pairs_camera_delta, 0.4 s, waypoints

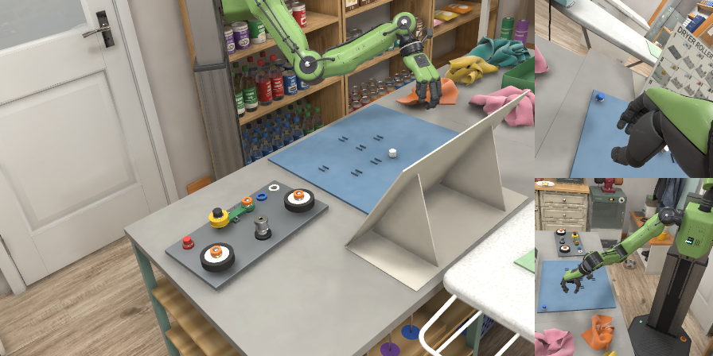R 456 -219 1464, 11 83 54, 32 48 -81, 29, tips 15 25 124, 24 68 125, 6 68 125, -10 40 66. Base. Camera 760, -12 -83 -54

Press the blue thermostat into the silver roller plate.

position x=+2 y=+1 z=+1 rotation rx=+0.1 ry=+0.1 rz=+0.3 grip=+1 thumb thumb_x=+0 thumb_y=+0 thumb_z=+0 ring ring_x=+0 ring_y=+1 ring_z=+0 | base forward=+106 left=-5 turn_left=-5.6
